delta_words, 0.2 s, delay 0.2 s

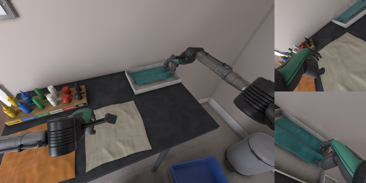R 206 485 609, -7 100 0, -33 -2 94, 41, tips 14 32 124, 21 88 125, 4 87 125, -10 42 60, -22 40 55. L -162 445 218, 5 100 4, 32 2 -95, 37, tips 15 -32 125, 21 -85 125, 4 -82 126, -10 -40 66, -21 -39 60. Base. Head -9 41. Camera 512, 1 74 68, 100 -2 0

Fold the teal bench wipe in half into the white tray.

R down 1 near 1 open 1t500500500i500500500m500500500r500500500l500500500 L left 15 down 10 near 21 tipaway 0 open 1t500500500i500499500m500500500r500500500l500500500 B500500500 E499500
